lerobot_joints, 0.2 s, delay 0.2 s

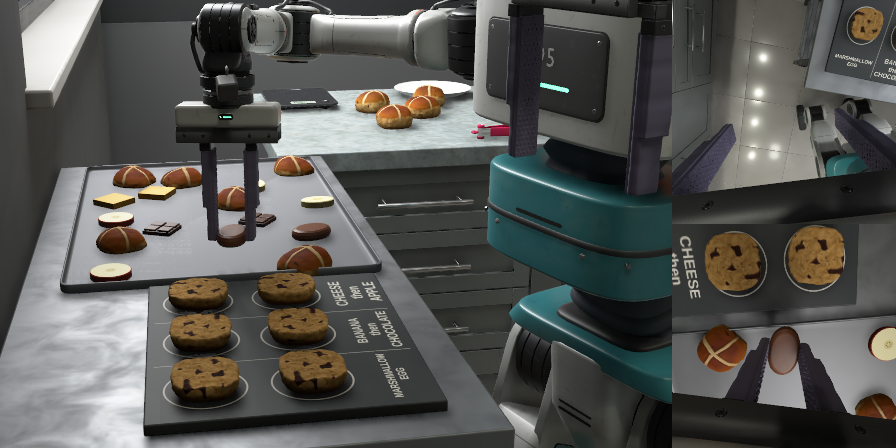R joints 86 64 -79 115 92 -94 -7, 415 -276 65, 3 6 -100, 85 -53 0, 37. L joints 134 60 -96 110 123 -112 55, 345 283 272, 0 0 -100, 0 -100 0, 128. Torso joints 367. Base. Camera 891 872 465, -46 -84 -30, -88 48 0
{"right_j1.pos": 85.7, "right_j2.pos": 63.8, "right_j3.pos": -78.7, "right_j4.pos": 115.0, "right_j5.pos": 92.0, "right_j6.pos": -93.6, "right_j7.pos": -7.0, "right_grip.pos": 29, "left_j1.pos": 134.3, "left_j2.pos": 60.0, "left_j3.pos": -96.3, "left_j4.pos": 110.1, "left_j5.pos": 123.1, "left_j6.pos": -111.7, "left_j7.pos": 55.4, "left_grip.pos": 100, "t1.pos": 366.6, "forward.pos": 0.0, "left.pos": 0.0, "turn_left.pos": 0.0}

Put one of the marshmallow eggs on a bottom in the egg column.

{"right_j1.pos": 86.5, "right_j2.pos": 51.5, "right_j3.pos": -78.6, "right_j4.pos": 108.8, "right_j5.pos": 90.6, "right_j6.pos": -94.8, "right_j7.pos": -3.3, "right_grip.pos": 29, "left_j1.pos": 134.3, "left_j2.pos": 60.0, "left_j3.pos": -96.3, "left_j4.pos": 110.1, "left_j5.pos": 123.1, "left_j6.pos": -111.7, "left_j7.pos": 55.4, "left_grip.pos": 100, "t1.pos": 366.6, "forward.pos": 0.0, "left.pos": 0.0, "turn_left.pos": 0.0}
